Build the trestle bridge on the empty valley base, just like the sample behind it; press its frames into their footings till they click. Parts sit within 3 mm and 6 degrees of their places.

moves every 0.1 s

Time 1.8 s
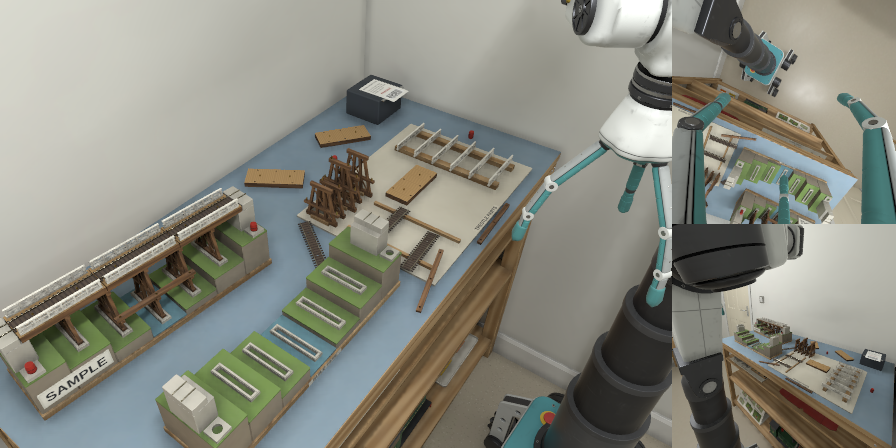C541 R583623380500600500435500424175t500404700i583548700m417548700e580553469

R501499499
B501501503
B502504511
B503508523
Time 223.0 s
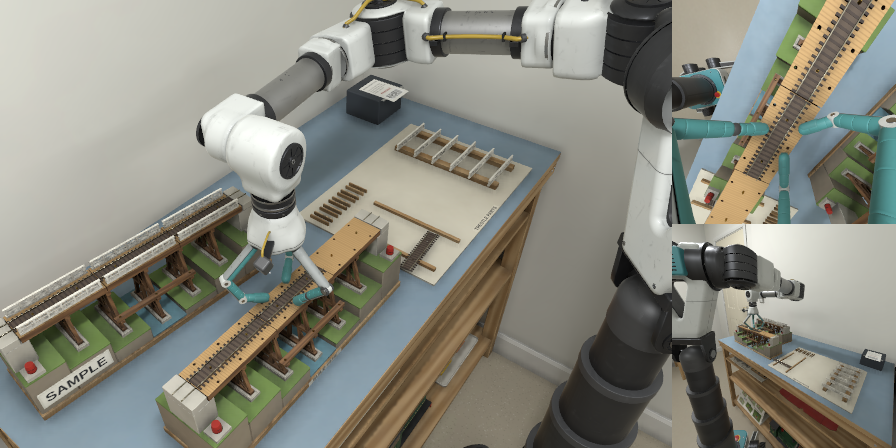C541 R480674400500600501421500561045t500471668i525514667m475514668e522594477

R502497499t500499500m499500500
hold
hold
hold
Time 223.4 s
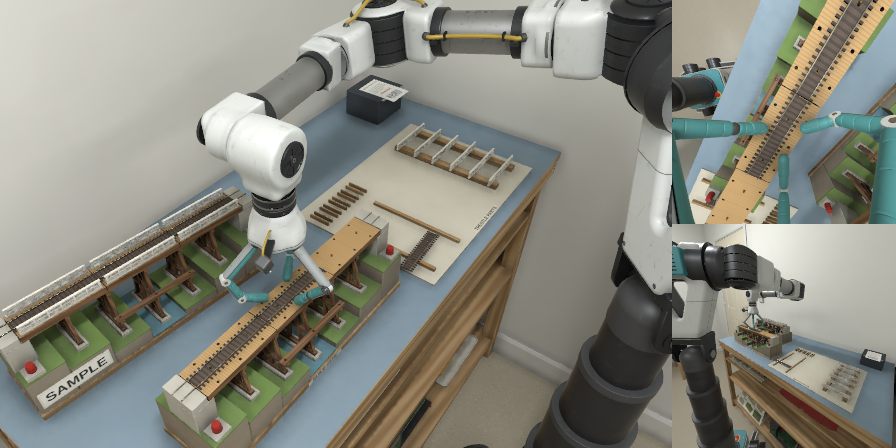C541 R480674400500600501421500561047t500470668i526515668m474515668e522594477

R501499499
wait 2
R503492500
R505486503
R513483511
R522485521
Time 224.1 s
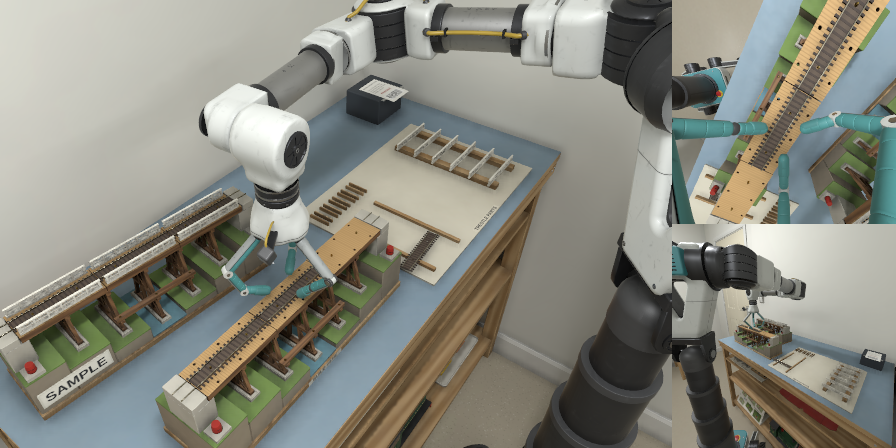C541 R482670402500600501421499561047t500470668i526515668m474515668e522593479

R533490531
R541494540499499500500
R547497546499498500500
R550498549498498501500e550491557
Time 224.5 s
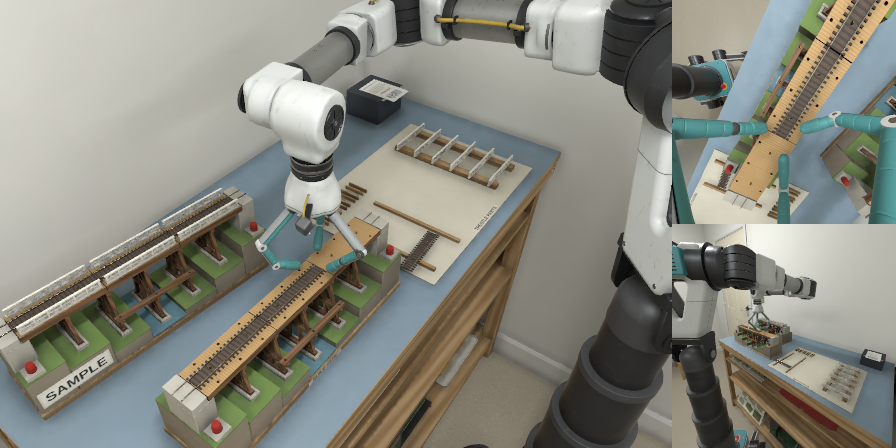C541 R494668414499600500420499560047t500470668i526515668m474515668e531592492

R552498550
R553498551499498501500
R554498551499498500500
R554498552499498500500
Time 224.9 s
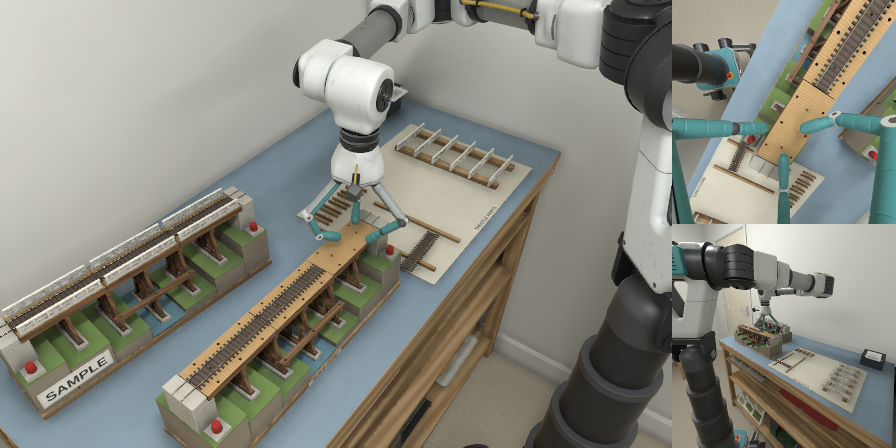C541 R510668431498600498419499558047t500470668i526515668m474515668e549588509

R553498551498498500500
R553499551499498501500
R553504550499498501500
R551511549499498501500
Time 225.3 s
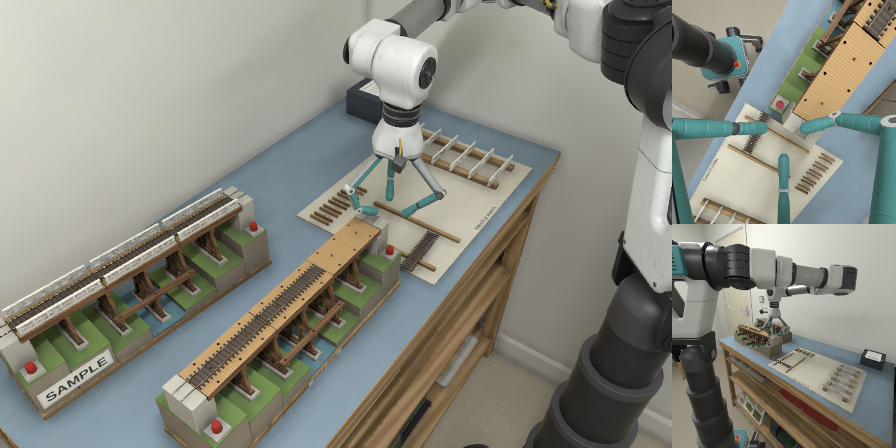C541 R527669447496600497418499557047t500470668i526515668m474515668e574583522

R547524546499498500500
R542537541498498500500
R535549534498498501500
R529556528499498501500
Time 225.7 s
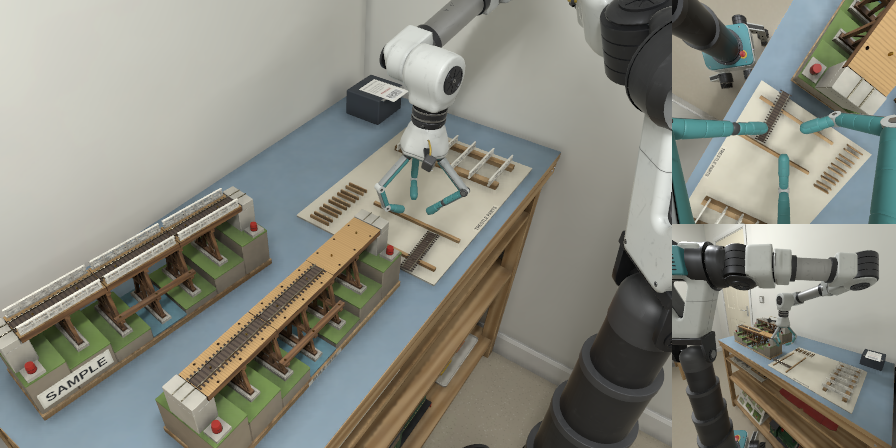C541 R540681460496600494416500555047t500470668i526515668m474515668e596578526

R523557521499498501500
R518555515
R512548510
R508541505500499501500
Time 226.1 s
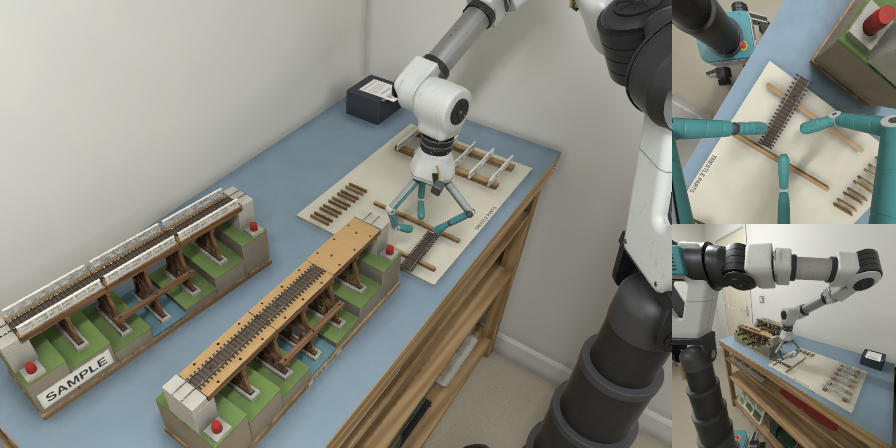C541 R545698465495600493416500554047t500470668i526515668m474515668e598578526

R504531502
R502522500
R502513499500500500500
hold
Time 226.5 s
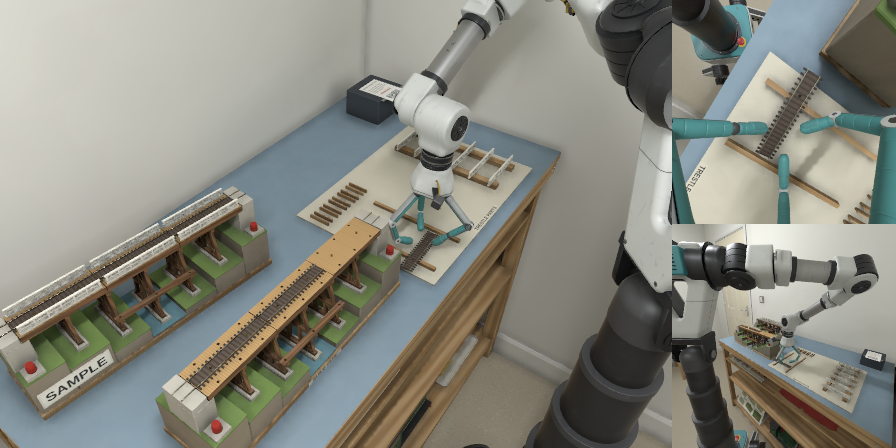C541 R545706466495600493415499553047t500470668i526515668m474515668e594580526

hold
hold
R501499499
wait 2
R501500499
R501503499
R501505498
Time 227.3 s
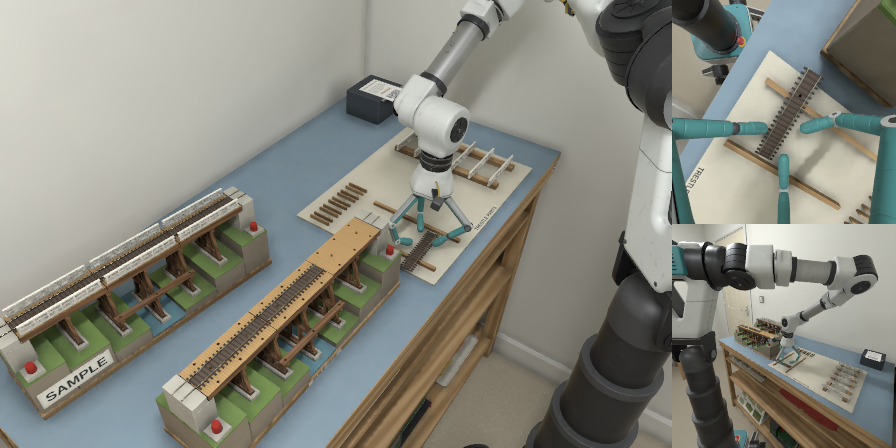C541 R545706466495600493415499553047t500470668i526515668m474515668e594581526

R501506498
R500506498
R500506499500500501500
hold
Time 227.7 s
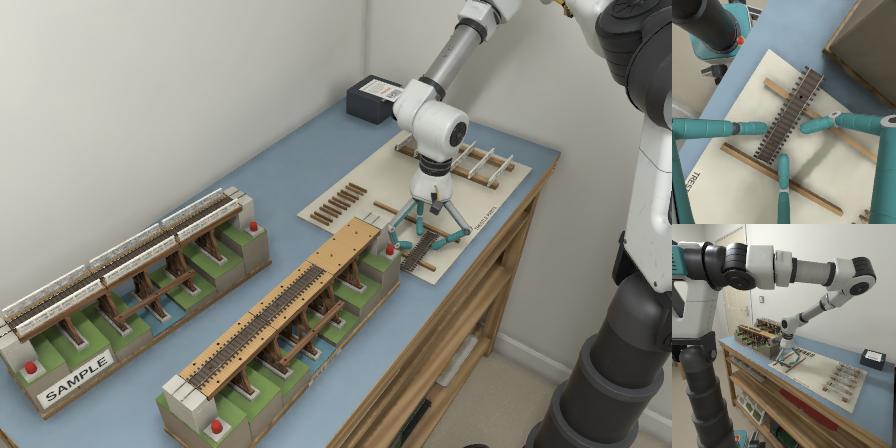C541 R545709466495600493415499553047t500470668i526515668m474515668e592582526

R501502499
hold
hold
hold
Rt500503500i498498500m503498500
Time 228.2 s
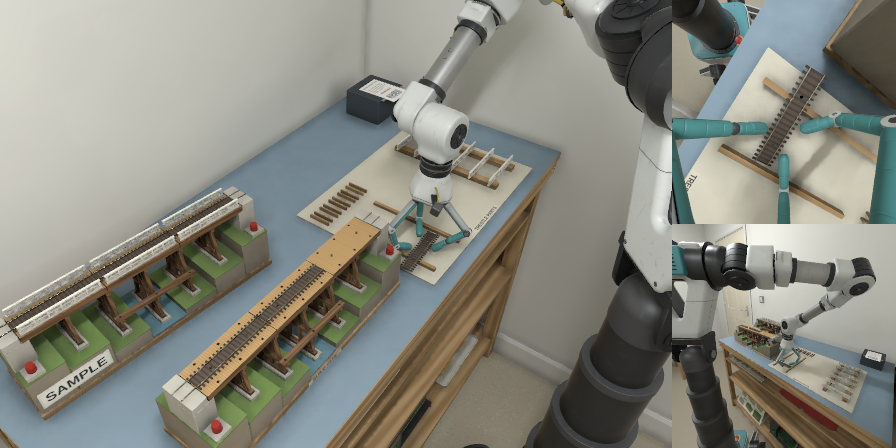C541 R545709466494600493415499553047t500470668i526515668m474515668e592582526

Rt500509500i493496500m508496500
Rt500501499i499499499m502499499
Rt500503498i496498498m504498498
Rt500503497i497498497m504497497
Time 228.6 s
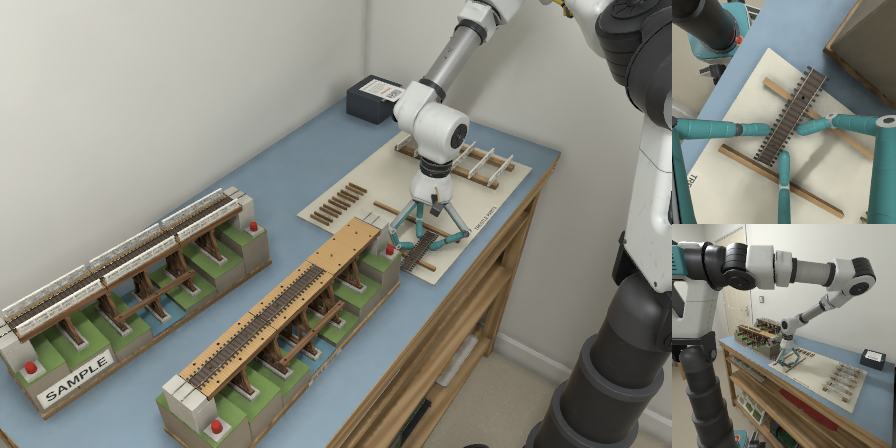C541 R545709466494600493415499553039t500474667i522513667m479513667e592582526

Rt500506498i494497498m506496498
Rt500503499i497498499m504498499
Rt500503500i496497499m504497499
Rt500504500i496497499m504497499
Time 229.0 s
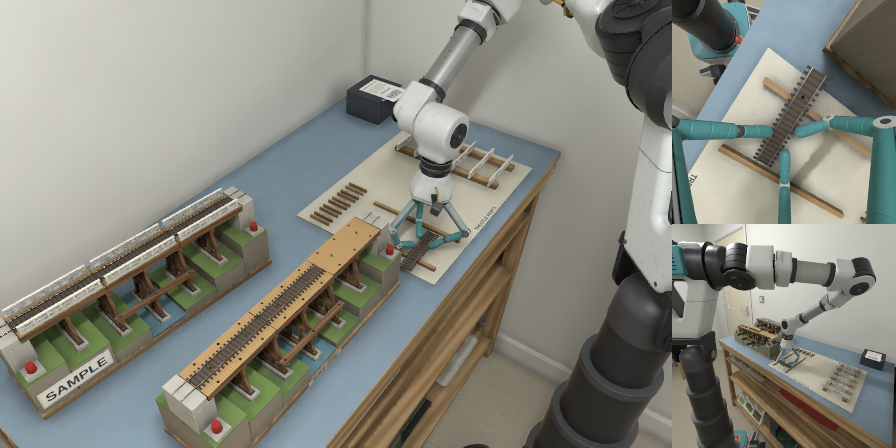C541 R545709466494600493415499553031t500477665i519512666m482511666e592582526

Rt500505499i495496498m505496498
Rt500506498i494496498m506495498
R501497499t500507497i494495497m506495497
R501493499
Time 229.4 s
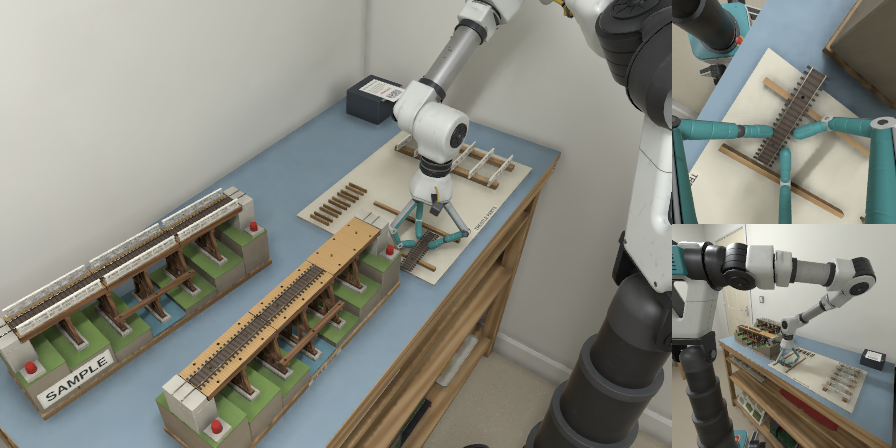C541 R545709466494600493415499553029t500477666i516511666m485511666e592582526

R501485499
R501476499
R500465498
R500455497e525486503
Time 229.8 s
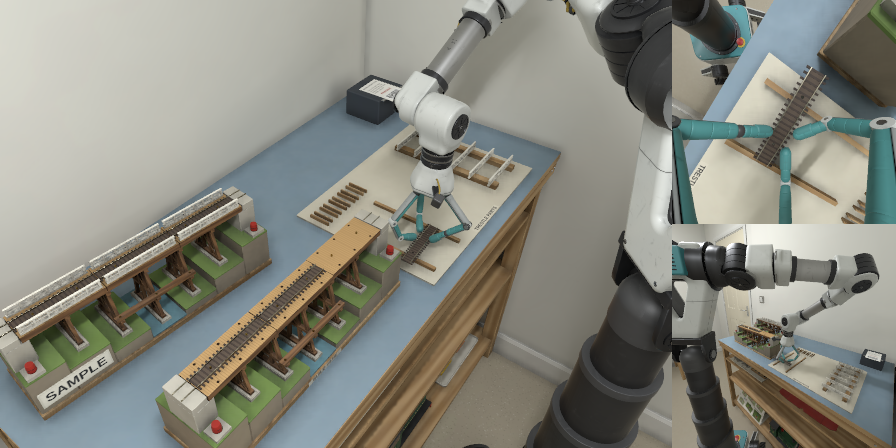C541 R545703466494600493415499553028t500477666i515511665m485511665e596579526

R497445495501501499500e527487502
R496437494501502498500
R494432492502503498500
R492429491502503498500
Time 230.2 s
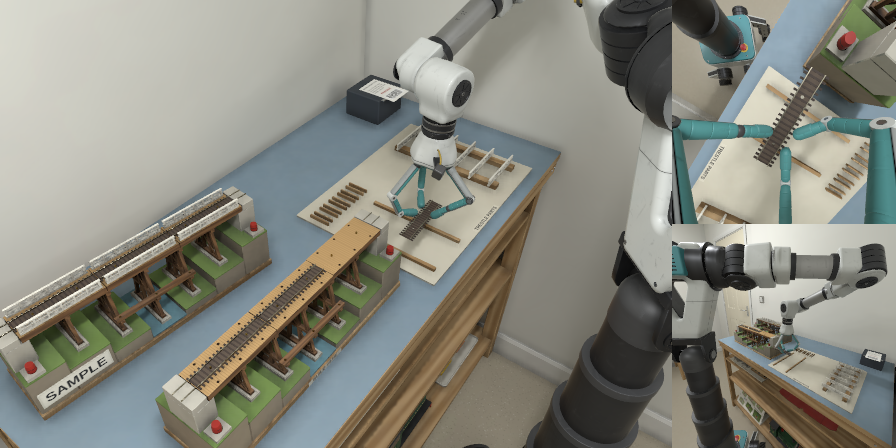C541 R544685465495600494416499555027t500477666i515511665m485511665e603575527

R486436485502503498500
R476448478502503498500
R464466468502503498500
R453482460502503498500
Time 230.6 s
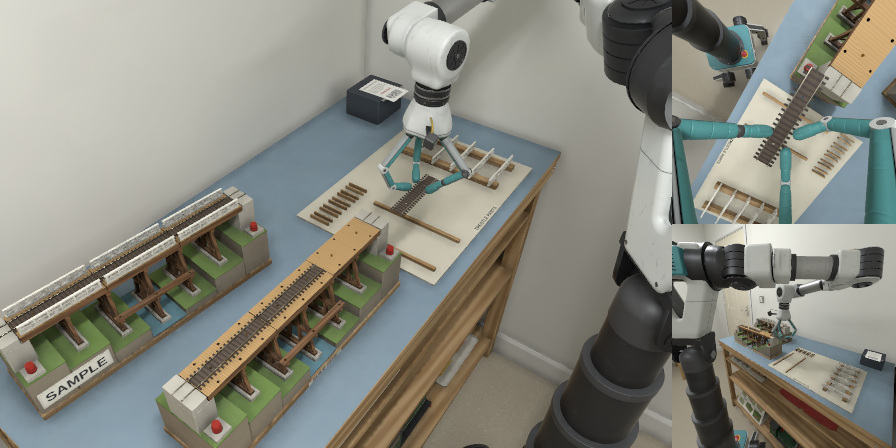C541 R537667459497600497418499557027t500477666i515511665m486511665e597577526

R447493455502502498500
R444498453502503498500e415521476
R447500454
R451500457502503499500
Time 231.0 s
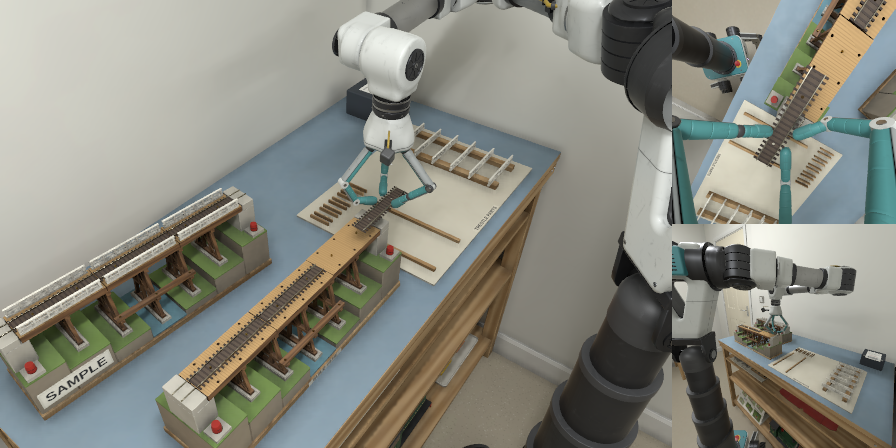C541 R520666446499600498420501560027t500477666i515511665m486511665e569584520

R459503463
R467507470
R477511479
R487513488
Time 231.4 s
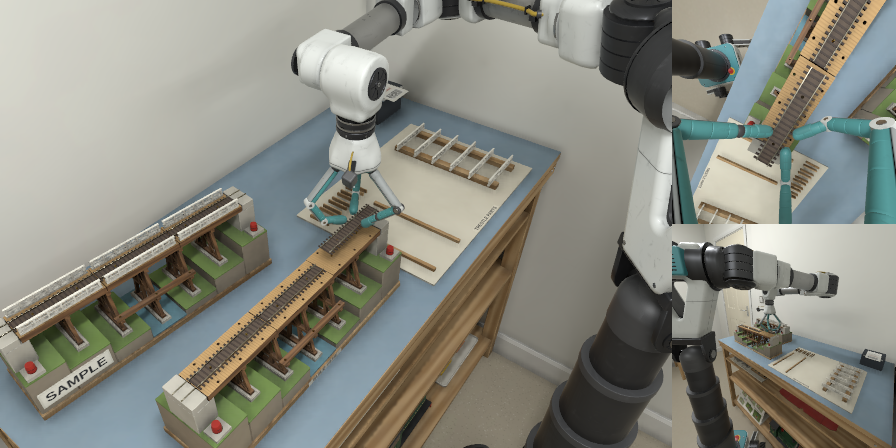C541 R508668436501600500421501561027t500477666i515511665m486511665e553588511

R495511495
R500507498
R501503499
hold
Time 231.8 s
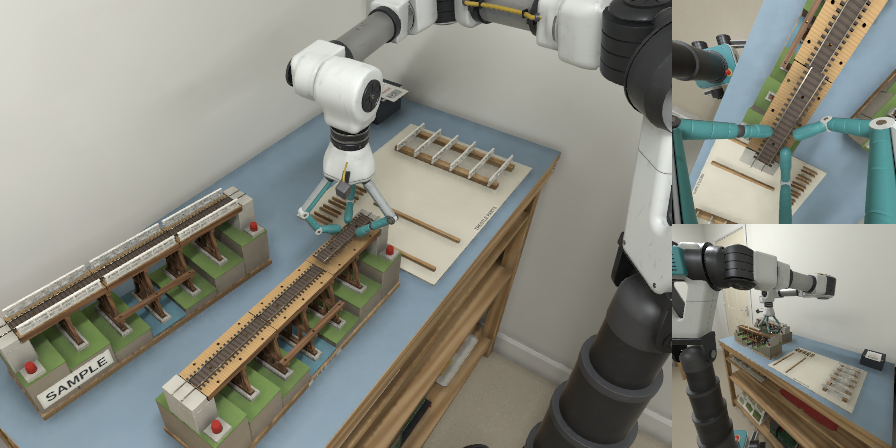C541 R506671435500600500421500561027t500477666i515511665m486511665e551589510

hold
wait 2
R502501499
R502504499
R502506499501500500500
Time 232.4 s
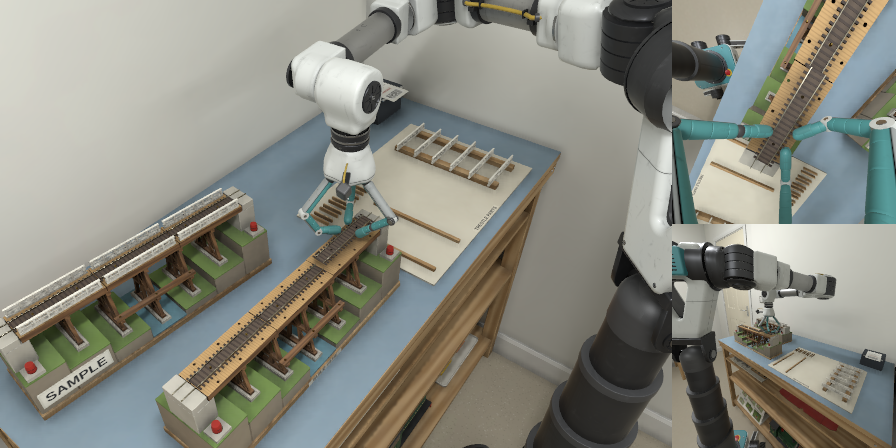C541 R506672435500600500421500561027t500477666i515511665m486511665e552590510

R502506499
R502505499
R502504499
R502503499
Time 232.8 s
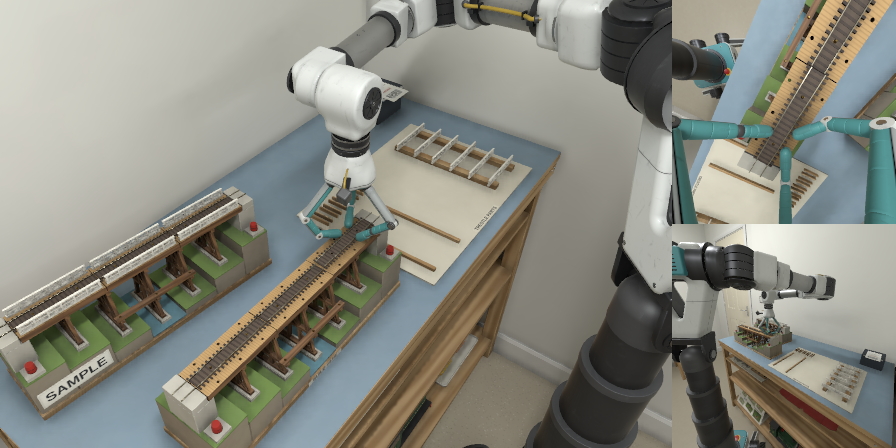C541 R506674435500600500421500561027t500477666i515511665m486511665e551590510

hold
R501501499
hold
hold
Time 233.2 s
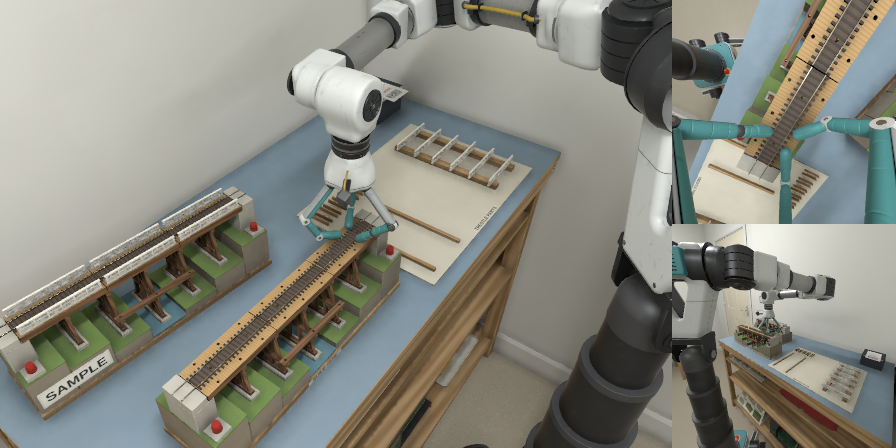C541 R506675435500600500421500561027t500477666i515511665m486511665e551591510

R501499499
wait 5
Rt500508497m504495498
Rt500505498i499497499m501497499
R501498499t500499500i505501501m494501501
Rt500494501i510504502m489504502
Rt500493502i511504503m488504503
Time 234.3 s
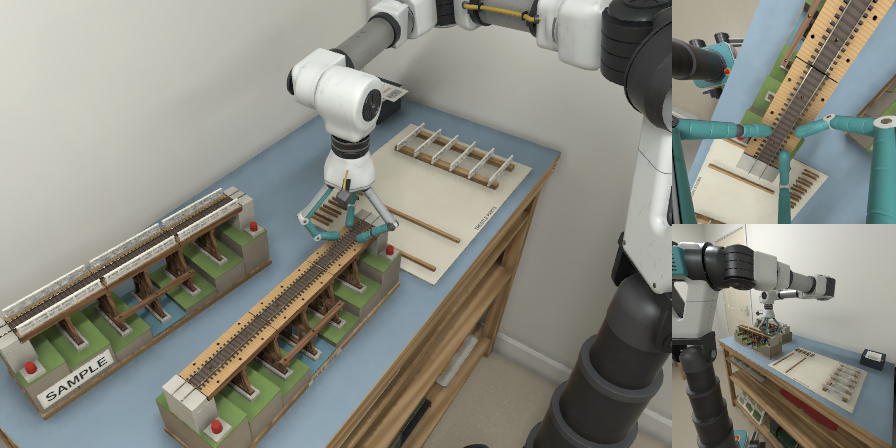C541 R506674435500600500421500561039t500474667i522513666m478513666e551590510

Rt500494501
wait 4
R501498499
R501497499
hold
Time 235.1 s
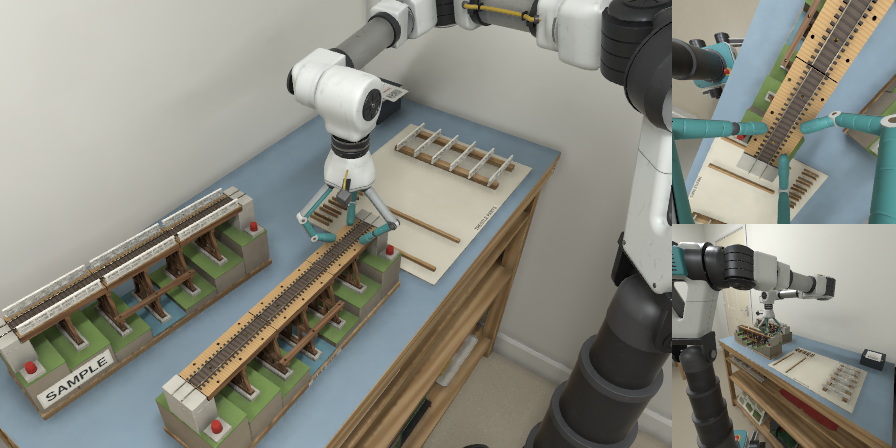C541 R506674435500600500421500561048t500470667i526515668m474515668e551590510

hold
R502498499
hold
hold
R501498499
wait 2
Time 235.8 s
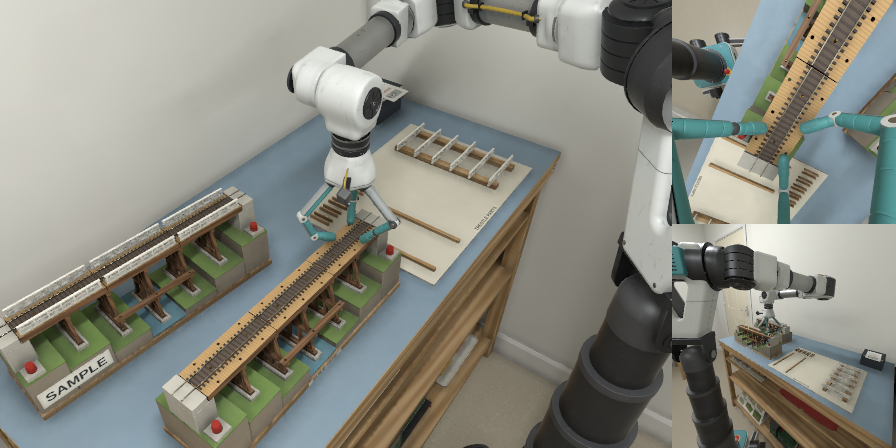C541 R506674435500600500421500561048t500470667i526515668m474515668e551590510

R503492501
R506486504500501500500
R513484513500503500500
R521486522500507500500
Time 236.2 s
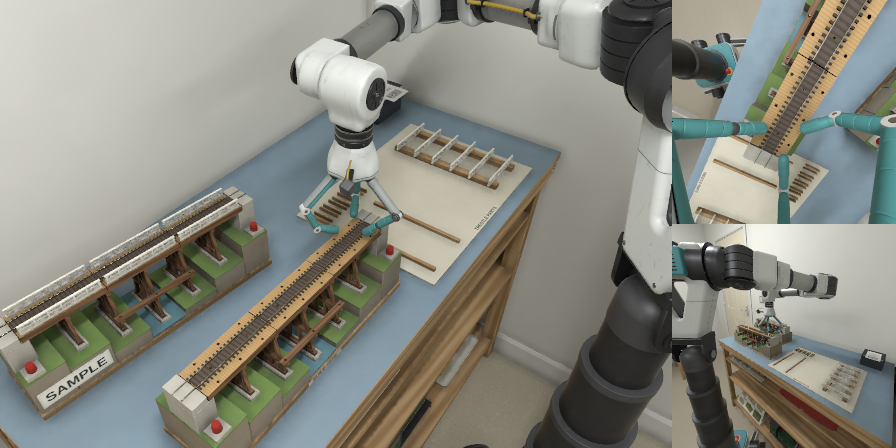C541 R508670437500600500422500562048t500470667i526515668m474515668e553589511

R526491529500512500500
R528495531500518500500
R527498529500522500500
R525500526500524499500
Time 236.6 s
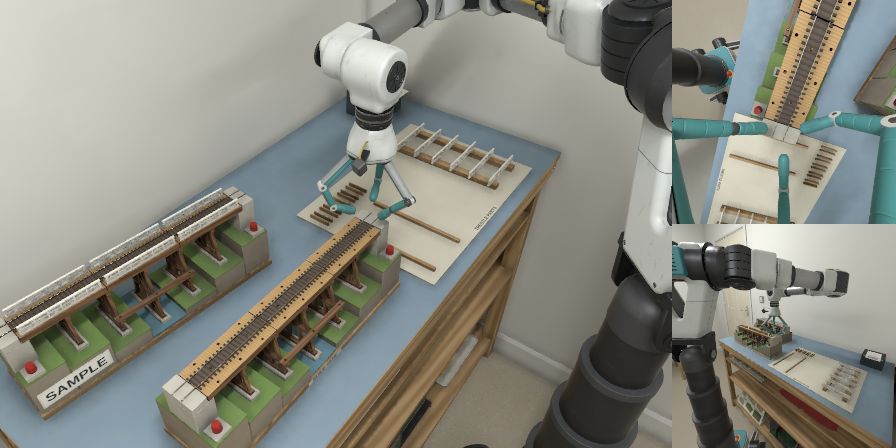C541 R517669447500600500435500576048t500470667i526515668m474515668e565586518

R523501525500525499500
R522501524500525499500
R522502524501526500500
R522502523501526500500
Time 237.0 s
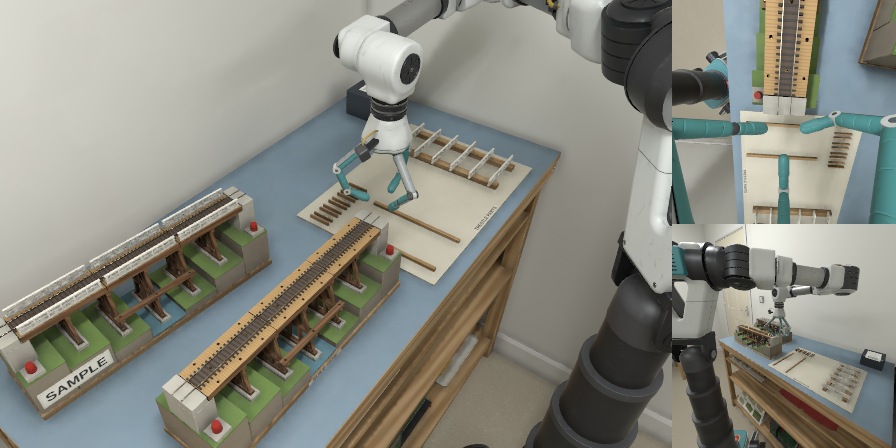C541 R524670455500600500459500591048t500470667i526515668m474515668e576583522

R522503524501526500500
R522503523500525500500
R522504523500525500500
R522504523500525500500
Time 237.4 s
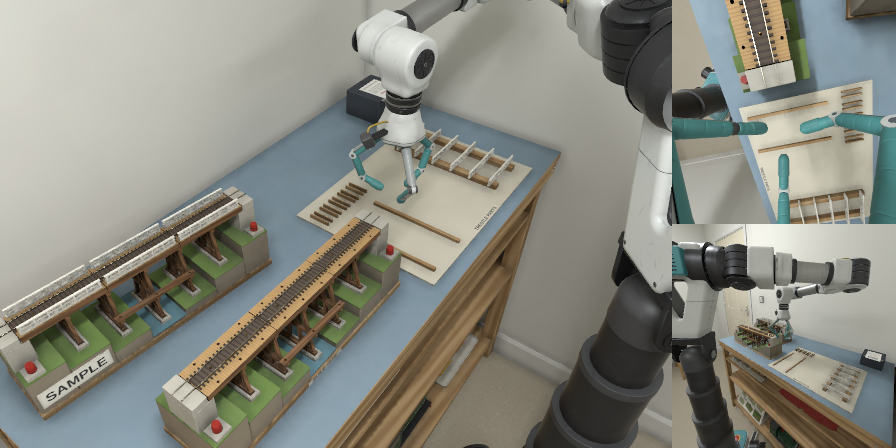C541 R530671462500600500485500599048t500470667i526515668m474515668e588580525

R521504523500526500500
R521505524500526500500
R522505523500526500500
R522505523500525500500
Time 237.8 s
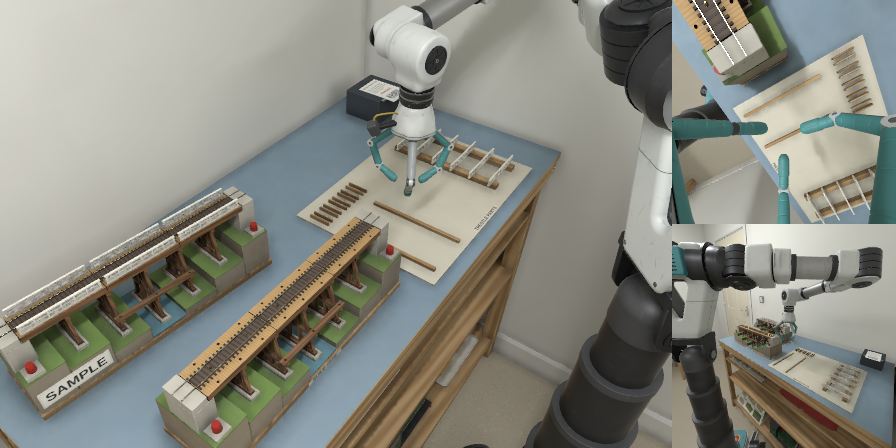C541 R537673470500600500514500599048t500470667i526515668m474515668e599576526

R522504523500525500500e538490500
R522504523500525500500e536490498
R522504523501526500500
R522505523501526500500
